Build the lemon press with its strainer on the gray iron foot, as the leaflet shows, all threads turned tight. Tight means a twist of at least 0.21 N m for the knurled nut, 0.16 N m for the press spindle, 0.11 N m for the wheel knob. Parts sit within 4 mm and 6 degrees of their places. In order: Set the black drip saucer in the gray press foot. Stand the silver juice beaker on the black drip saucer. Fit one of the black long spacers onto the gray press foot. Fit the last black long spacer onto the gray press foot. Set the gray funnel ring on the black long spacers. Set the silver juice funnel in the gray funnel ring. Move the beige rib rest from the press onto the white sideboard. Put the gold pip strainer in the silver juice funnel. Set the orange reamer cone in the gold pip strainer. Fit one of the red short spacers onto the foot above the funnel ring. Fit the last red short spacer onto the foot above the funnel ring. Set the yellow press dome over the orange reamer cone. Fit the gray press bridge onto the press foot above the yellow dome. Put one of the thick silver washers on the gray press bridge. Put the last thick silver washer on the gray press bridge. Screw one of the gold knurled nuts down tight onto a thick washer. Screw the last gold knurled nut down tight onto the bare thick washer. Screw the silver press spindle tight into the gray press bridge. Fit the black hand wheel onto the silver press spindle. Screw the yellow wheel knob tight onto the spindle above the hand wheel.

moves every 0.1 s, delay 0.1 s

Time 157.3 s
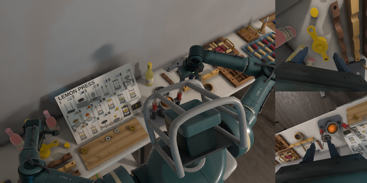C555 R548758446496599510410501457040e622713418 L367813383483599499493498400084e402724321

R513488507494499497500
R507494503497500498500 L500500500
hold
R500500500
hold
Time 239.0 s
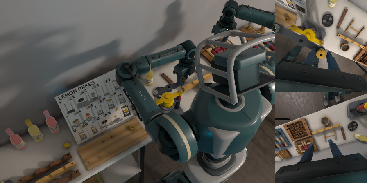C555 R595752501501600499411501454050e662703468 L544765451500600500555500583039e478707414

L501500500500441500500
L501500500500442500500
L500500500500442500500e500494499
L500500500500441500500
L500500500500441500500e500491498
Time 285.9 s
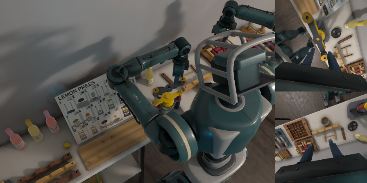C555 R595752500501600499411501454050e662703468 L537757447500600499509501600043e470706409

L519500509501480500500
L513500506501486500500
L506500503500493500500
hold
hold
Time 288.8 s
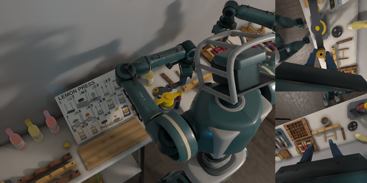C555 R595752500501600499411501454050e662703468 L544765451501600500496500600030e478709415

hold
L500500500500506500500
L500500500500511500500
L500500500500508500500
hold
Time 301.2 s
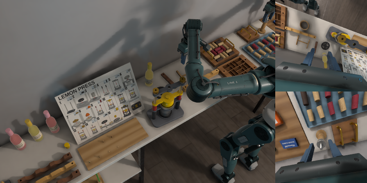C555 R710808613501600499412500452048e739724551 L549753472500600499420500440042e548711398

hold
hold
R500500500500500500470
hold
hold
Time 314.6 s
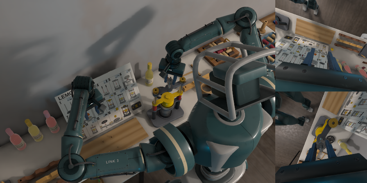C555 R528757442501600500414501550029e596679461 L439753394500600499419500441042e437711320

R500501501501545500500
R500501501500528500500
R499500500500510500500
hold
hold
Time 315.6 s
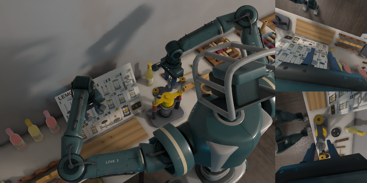C555 R528758442501600500443501582038e595676460 L439753394500600499419500441042e437711320

R500500499500476500500e500504503
R500500500500454500500
R500500500500444500500
R501500500500441500500e503514508
R501500500500441500500
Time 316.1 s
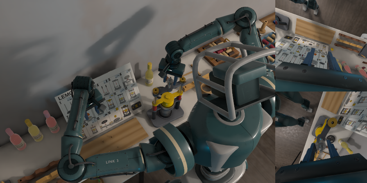C555 R528758442501600500401501516038e596682463 L439753394500600499419500441042e437711320

R500500500500441500500
R500500501500441500500e501512506
R500500501500442500500
R500500500500441500500
R500500499500441499500e500511504
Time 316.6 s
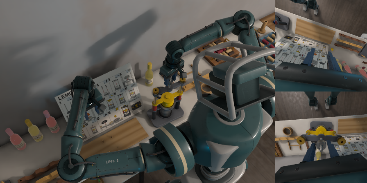C555 R528758442501600500433501426038e597687466 L439752394500600499419500441042e437711320

R500500500500441499500
R500500500500441500500e500509503
R500500501500441500500
R501500500500441500500
R500500500500441500500e500507502
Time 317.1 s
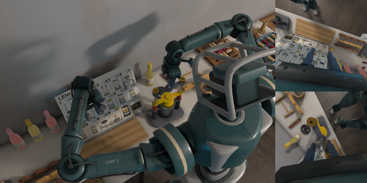C555 R528758442501600500537500407038e597693468 L439752394500600499419500441042e437711320

R500501500500442500500
R500500500500441500500
R500500500500441500500e499508502
R500500500500441500500
R500500500500442500500
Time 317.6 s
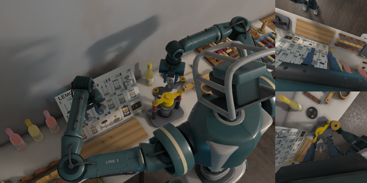C555 R528758442501600500600499502038e597699470 L439752394500600499419500441042e437711320

R500500500500441500500e499507501
R500500500500441500500
R500500500500442500500
R500500500500441500500e499506501
R500500500500441500500
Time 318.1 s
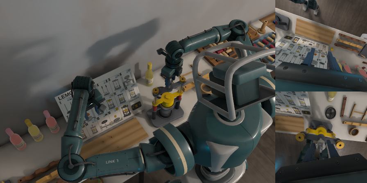C555 R528758442501600500553500585038e597703470 L439753394500600499419500441042e437711320

R500500500500445500480
R500500500500467500500
R500500500500488500500
hold
R500500501500504500500e500495499
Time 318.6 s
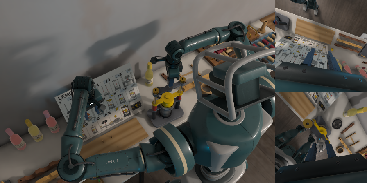C555 R528758442501600500491500600029e597706471 L439753394500600499419500441042e437711320

R500501501500525500500e501493499
R500501501500547500500
R500501501500558500500
R500501501500559500500e501493499
R500501501500559500500
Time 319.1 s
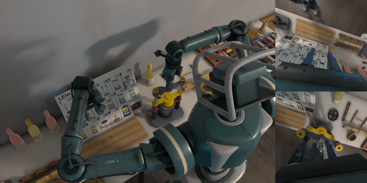C555 R528758442501600500556500583029e597703471 L439753394500600499419500441042e437711320

R500501501500560500500
R500501501500559500500e500492498
R500501501500559500500
R501501501500559500500
R501501501500559500500e501491498
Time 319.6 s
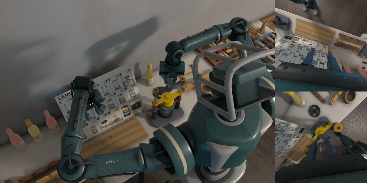C555 R528758442501600500597499475029e597699470 L439753394500600499419500441042e437711320

R501501501500559500500
R501501501500558500500
R501501501500559500500e499490497
R501501501500560500500
R501501501500559500500e500489496
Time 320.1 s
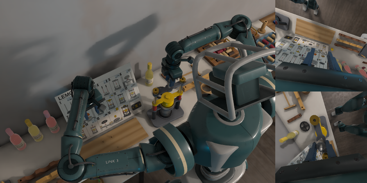C555 R528758442501600500531500405029e597695469 L439752394500600499419500441042e437711320

R501501501500559499500
R501501500500559499500
R501501500500559500500e499488496
R501501500500558500500
R501501500500560500500
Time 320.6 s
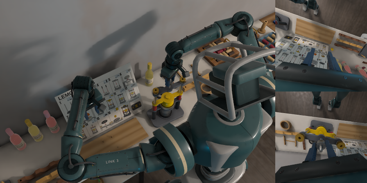C555 R528759442501600500422501437029e597688466 L439752394500600499419500441042e437711320

R501501500500559500500e499487494
R501501500500559500500
R501501500500559500500
R500501500500559500500e497486492
R500501500500559500500
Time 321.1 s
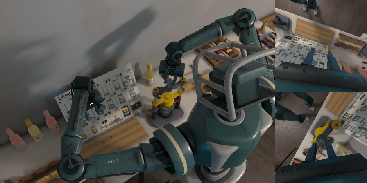C555 R528759442501600500409501541029e596682463 L439753394500600499419500441042e437711320

R500501500500556500500
R500501500500534500500
hold
R500500500500502500500
hold
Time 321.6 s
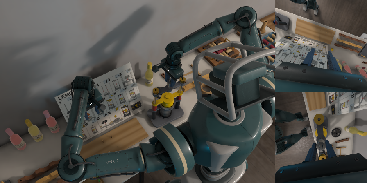C555 R528759442501600500443501582029e595678461 L439753394500600499419500441042e437711320

hold
R500500500500500500510
R500500500500500500509
hold
hold
R500500500500496500500
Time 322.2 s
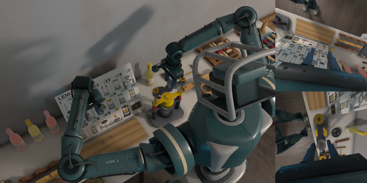C555 R528759442501600500443501582038e595678461 L439753394500600499419500441042e437711320

R500500500500475500500e500503502
R500500500500453500500
R500500500500443500500
R500501500500442500500e502513507
R500500500500442500500
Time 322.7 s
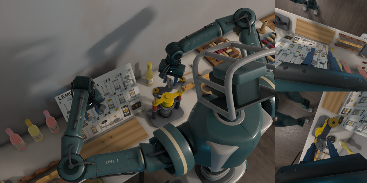C555 R528760442501600500401501517038e596683464 L439753394500600499419500441042e437711320

R500500500500441500500
R500500500500441500500e501512505
R500500500500441500500
R500500500500442500500
R500500500500441499500e500510504
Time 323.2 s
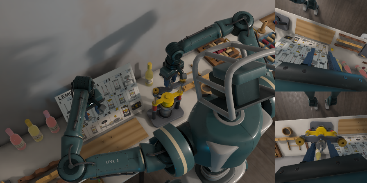C555 R528759442501600500441500419038e597691467 L439753394500600499419500441042e437711320

R500500501500441499500
R500500500500442500500e500508503
R500501500500441500500
R500500500500441500500
R500500500500442500500e500508502
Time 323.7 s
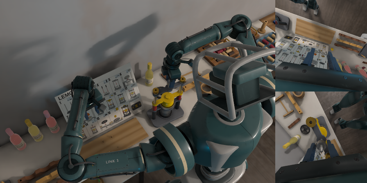C555 R528759442501600500547499412038e597696469 L439753394500600499419500441042e437711320

R500500500500442500500
R500500500500441500500e501507502
R500500500500441500500
R500500500500442500500
R500501500500441500500e499506501
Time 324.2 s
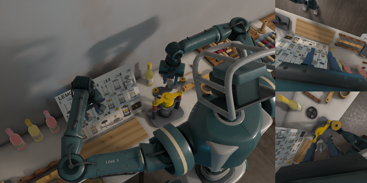C555 R528759442501600500600499501038e597701470 L439753394500600499419500441042e437711320

R500500500500440500500
R500500500500441500500
R500500500500442500500e500506501
R500500500500441500500
R500500500500441500500
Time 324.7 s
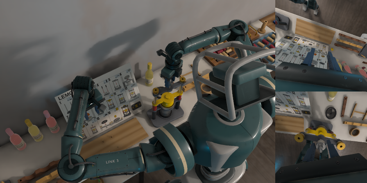C555 R528759442501600500543500590038e597704471 L439753394500600499419500441042e437711320

R500500500500445500480e500505501
R500500500500466500500
R500500500500488500500
hold
R500501501500504500500
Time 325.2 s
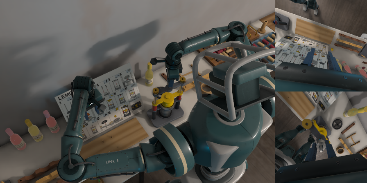C555 R528759442501600500491500600029e597705471 L439753394500600499419500441042e437711320

R500501501500525500500
R500501501500547500500e500494499
R500501501500557500500
R500501501500559500500
R500501501500560500500e501494499
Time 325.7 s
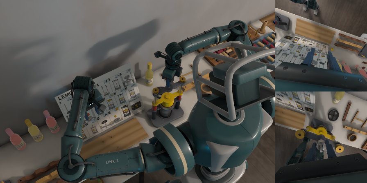C555 R528760442501600500565499576029e597704471 L439753394500600499419500441042e437711320

R500501501500559500500
R500501501500559500500e499492498
R501501501500559500500
R501501501500560500500e500491498
R501501501500559500500
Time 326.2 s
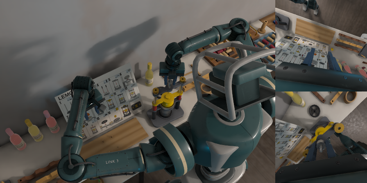C555 R528760442501600500599499486029e597700470 L439753394500600499419500441042e437711320

R501501501500560500500
R501501501500559500500e501492498
R501501501500559500500
R501501501500560500500e500490497
R501501501500559500500
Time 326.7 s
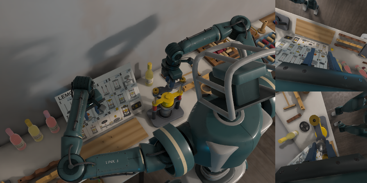C555 R528760442501600500532499405029e597696469 L439753394500600499419500441042e437711320

R501501501500559500500
R501501500500559500500e499489496
R501501500500559500500
R501501500500559500500
R501501500500558500500e498488495
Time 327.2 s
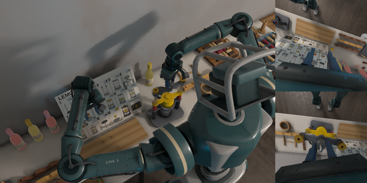C555 R528761442501600500429500430029e597691467 L439753394500600499419500441042e437711320

R501501500500558500500
R500501500500560500500
R500501500500560500500e497487494
R500501500500559500500
R500501500500558500500e497486492
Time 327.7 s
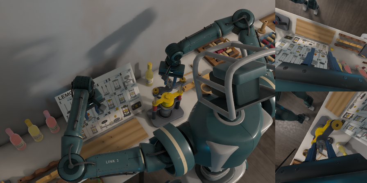C555 R528761442501600500409501542029e596684464 L439752394500600499419500441042e437711320

R500501500500555500500
R500501500500534500500
R500501500500513500500
hold
hold
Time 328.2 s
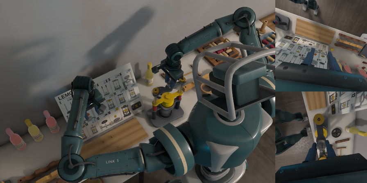C555 R528761442501600500443501582029e595680462 L439752394500600499419500441042e437711320

R500501500500499500510
R500501500500499500509
R500500500
hold
R500499500500496500500
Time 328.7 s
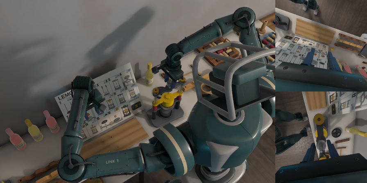C555 R528761442501600500443501582038e595680462 L439753394500600499419500441042e437711320

R500500500500476500500
R500500501500454500500e502510506
R500500501500443500500
R500500500500441500500
R500500500500441500500e501511505
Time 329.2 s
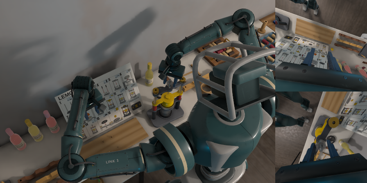C555 R528761442501600500401501516038e596686465 L439753394500600499419500441042e437711320

R500500500500441500500
R500500500500441500500
R500500500500441499500e500511504
R500500500500441499500
R500500500500441500500e501509503
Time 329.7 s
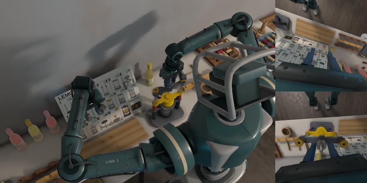C555 R528761442501600500433501426038e596691467 L439753394500600499419500441042e437711320

R500500500500442500500
R500500500500442500500
R500500500500441500500e501509503
R500501500500441500500
R500500500500442500500e501506502
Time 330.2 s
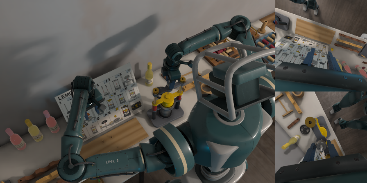C555 R528761442501600500546500411038e597697469 L439752394500600499419500441042e437711320

R500500500500441500500
R500500500500441500500
R500501500500442499500e498506501
R500500500500442500500
R500500500500440500500
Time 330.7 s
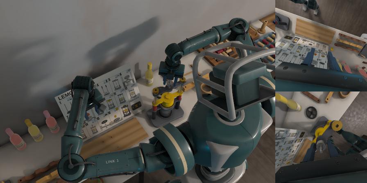C555 R528761442501600500600499502038e597701470 L439753394500600499419500441042e437711320

R500500500500441500500e500505501
R500500500500441500500
R500500500500442500500
R500500500500441500500e500506501
R500500500500441500500
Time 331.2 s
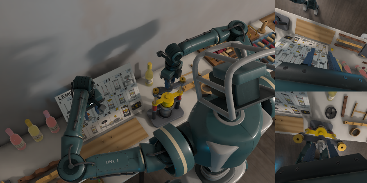C555 R528761442501600500543500590038e597705471 L439753394500600499419500441042e437711320

R500500500500445500480
R500500500500466500500
R500500501500487500500
hold
R500500501500505500500e502496500
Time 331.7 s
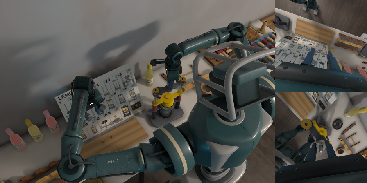C555 R528761442501600500491500600030e596707471 L439753394500600499419500441042e437711320

R500500501500525500500e500494499
R500501501500547500500
R500501501500557500500
R500501501500559500500e500493499
R500501501500560500500
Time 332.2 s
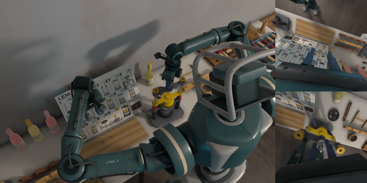C555 R528761442501600500565499576029e597704471 L439752394500600499419500441042e437711320

R500501501500560500500
R500501501500559500500e500491498
R500501501500559500500
R500501501500559500500
R500501501500559500500
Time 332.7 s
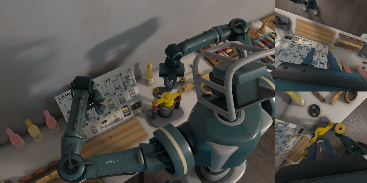C555 R528762442501600500597499476029e597701470 L439753394500600499419500441042e437711320

R501501501500560500500e500491498
R501501501500559500500
R501501501500559500500
R501501501500560500500e499491497
R501501501500559500500
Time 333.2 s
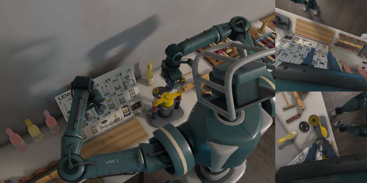C555 R528762442501600500531499405029e597698469 L439753394500600499419500441042e437711320

R501501501500558500500
R501501501500559499500e499490497
R501501500500560499500
R501501500500560500500
R501501500500560500500e500488496
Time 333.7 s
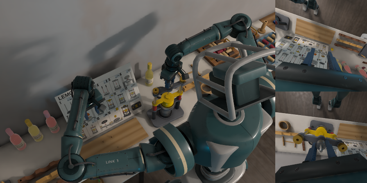C555 R528763442501600500422500437029e596692468 L439753394500600499419500441042e437711320

R501501500500559500500
R500501500500558500500
R500501500500559500500e497488494
R500501500500559500500
R500501500500560500500
